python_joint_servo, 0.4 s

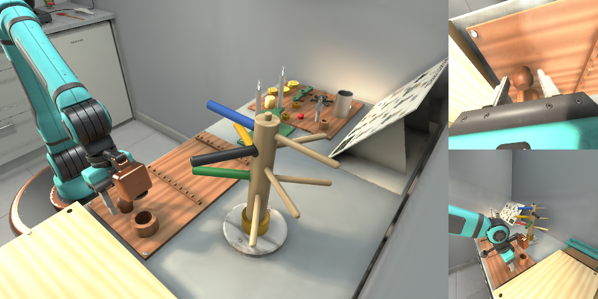R joints 0 -6 120 2 51 -8, 623 3 24, 26 3 -97, -12 99 0, 58. Camera 1182 -145 580, -60 52 -61, 67 74 -2
arm.servo_j([0.005, -0.103, 2.095, 0.036, 0.888, -0.143])
arm.gripper.move(0.058)

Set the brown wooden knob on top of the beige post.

arm.servo_j([0.005, -0.101, 2.094, 0.036, 0.887, -0.143])
arm.gripper.move(0.018)
